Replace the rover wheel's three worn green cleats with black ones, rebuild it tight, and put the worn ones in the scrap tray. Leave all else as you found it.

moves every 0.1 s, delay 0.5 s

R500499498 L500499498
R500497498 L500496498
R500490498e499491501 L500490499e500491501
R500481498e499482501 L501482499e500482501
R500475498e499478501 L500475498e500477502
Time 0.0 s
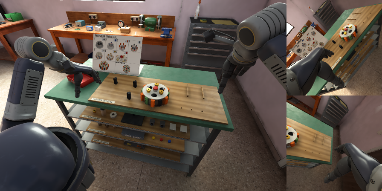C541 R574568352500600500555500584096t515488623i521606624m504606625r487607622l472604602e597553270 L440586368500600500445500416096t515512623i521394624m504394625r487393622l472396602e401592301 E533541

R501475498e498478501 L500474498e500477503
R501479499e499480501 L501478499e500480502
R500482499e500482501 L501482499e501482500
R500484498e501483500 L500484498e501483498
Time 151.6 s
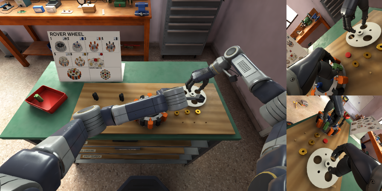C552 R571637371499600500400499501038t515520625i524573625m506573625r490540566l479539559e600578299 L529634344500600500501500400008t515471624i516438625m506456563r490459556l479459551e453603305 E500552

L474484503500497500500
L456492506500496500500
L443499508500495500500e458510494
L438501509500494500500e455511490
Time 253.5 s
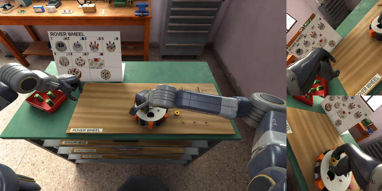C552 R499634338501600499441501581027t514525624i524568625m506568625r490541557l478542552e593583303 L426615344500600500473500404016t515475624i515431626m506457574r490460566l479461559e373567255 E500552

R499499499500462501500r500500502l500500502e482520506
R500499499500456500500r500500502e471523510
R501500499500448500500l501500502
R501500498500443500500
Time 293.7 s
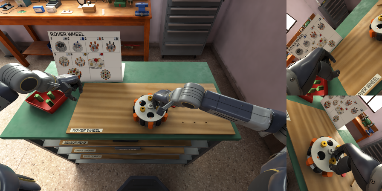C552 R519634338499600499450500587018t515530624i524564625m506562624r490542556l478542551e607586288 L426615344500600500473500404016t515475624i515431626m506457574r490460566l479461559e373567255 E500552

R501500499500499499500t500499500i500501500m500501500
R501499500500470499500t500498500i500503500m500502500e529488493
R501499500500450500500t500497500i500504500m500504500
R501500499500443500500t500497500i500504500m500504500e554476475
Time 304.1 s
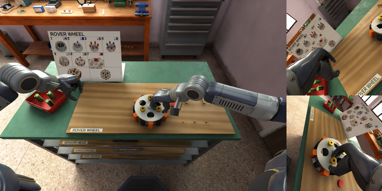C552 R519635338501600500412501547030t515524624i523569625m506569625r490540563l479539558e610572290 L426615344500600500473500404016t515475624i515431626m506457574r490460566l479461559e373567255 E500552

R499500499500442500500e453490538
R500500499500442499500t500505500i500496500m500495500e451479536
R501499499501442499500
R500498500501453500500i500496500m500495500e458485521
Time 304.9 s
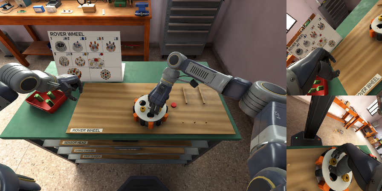C552 R519634337500600499444499417028t515525624i523568625m507568625r490540566l479539560e585576310 L426615344500600500473500404016t515475624i515431626m506457574r490460566l479461559e373567255 E500552

R503500500500558500500t502513497i499498499m499497498l501500497
R502500499500559500500t502512497i499497499m499495498r500500497e548511466
R501499499501560500500t502511497i499496498m500492497r500500497l501501497e545505464
R500499499501556500500
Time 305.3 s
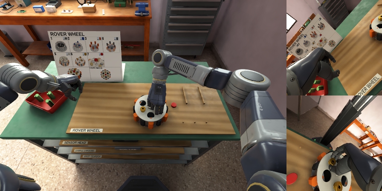C552 R519634338500600499480499402022t515526625i524563625m507562626r490540566l479539560e576573315 L426615344500600500473500404016t515475624i515431626m506457574r490460566l479461559e374567255 E500552

R500499499501549501500i500495499r500500497l500500498e528495474
R501499499501543501500r500500497l500500498
R501499499500540500500
R501499499500538500500r499501497l500501498e508495492
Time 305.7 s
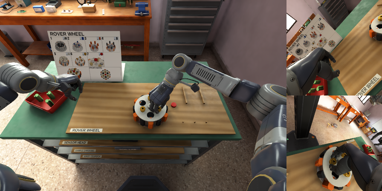C552 R519634338501600499414500449019t515530624i523564625m506564625r491540563l479539557e595578303 L426614344500600500473500404016t515475624i515431626m506457574r490460566l479461559e373567255 E500552

R501499499501536500500
R501500498501536500500
R501500499500539500500r500501499l500501498
R501499499500542500500
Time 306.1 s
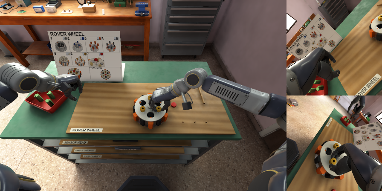C552 R519634338500600500402500522019t516530624i524563625m506564625r491540560l479540554e608575292 L426614344500600500473500404016t515475624i515431626m506457574r490460566l479461559e373567255 E500552

R501499499501547499500
R501499500501554499500t503508498i499497499r500502499
R501499500500558500500t505510498i498496499e447528527
R501499500500559500500
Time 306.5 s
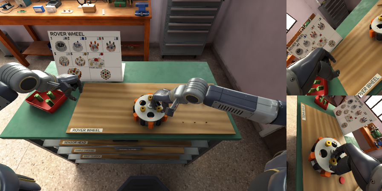C552 R519634338500600500429500571019t516530624i524563625m506564625r490541557l478541552e610576289 L426614344500600500473500404016t515475624i515431626m506457574r490460566l479461559e373567255 E500552

R499499498500545499500t504505499i500498499m500498499
R498500498500519499500t502501500i501500500m500503501r500499500
R498500500500490500500t503498500i501501500m500505501e509493500
R498499500500464500500t503496500i500502500m500506501
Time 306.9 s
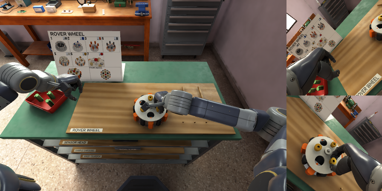C552 R519634338500600500493500600018t512530624i525563625m506564625r490542556l478542551e598591294 L426614344500600500473500404016t515475624i515431626m506457574r490460566l479461559e373567255 E500552

R500500500500448500500t503497500i500503500m500505501e550477481
R501500499500443500500m500503500
R502499498500454501500t503505501i499495500m500496501r500498510l501497509e540475478
R501498498500475501500t503504501i499495500
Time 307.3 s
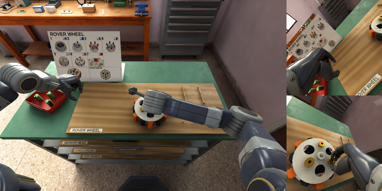C552 R519634338500600500552500585017t509530623i524565625m506561624r490543556l478542551e581599301 L426615344500600500473500404016t515475624i515431626m506457574r490460566l479461559e373567255 E500552

R500499499500490501500t502505500i499494500
Rt501502499i499497499m500499499
Rt501507498i499496499m500498498r500500499l500501499
Rt501510497i499496498m500497498r500500497l501500497
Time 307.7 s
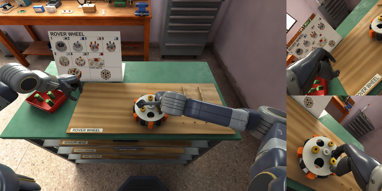C552 R519634338501600500487500599026t512526624i525568625m506567625r490542556l478542551e599590294 L426615344500600500473500404016t515475624i515431626m506457574r490460566l479461559e373567255 E500552

Rl501500497
Ri499495499m500496499r500500497l501500497
Rr500500497
Rl500500498
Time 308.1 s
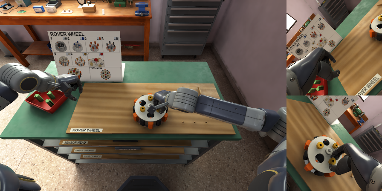C552 R519634338500600500464500593021t514528625i524564626m506564626r490540566l479539559e605586291 L426615344500600500473500404016t515475624i515431626m506457574r490460566l479461559e373567255 E500552

Rr500500497l500500498
R499499499
Rt500509498r500501497l500501498
hold
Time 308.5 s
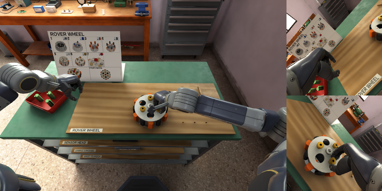C552 R519634338500600500465500593020t514530624i524565625m506564625r490540563l479539556e605586290 L426614344500600500473500404016t515475624i515431626m506457574r490460566l479461559e373567255 E500552

Rt500511497i500494498m500496498l500501498
Rt501513497m500495498r499501499
R500500499500501500500t501516495i499492497m500493497l500501499
R500500498500512500500t502524492i498489497m500489496r499502499
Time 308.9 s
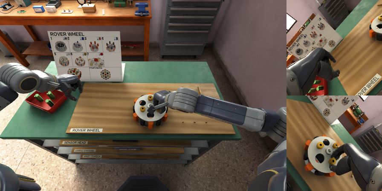C552 R519634338500600500465500594020t514529624i523564626m506564625r491540559l479539554e605586291 L426614344500600500473500404016t515475624i515431626m506457574r490460566l479461559e373567255 E500552

R500499499500524500500t503526490i498488496m500488495
R499499499500529500500t503523492i498489496m499489495l500501500e475514515
R500499499500528499500t506525491i497488496m499487495
R501499499501517499500t509525491i497489496m499487494
R502499499501506500500
Rt513524491
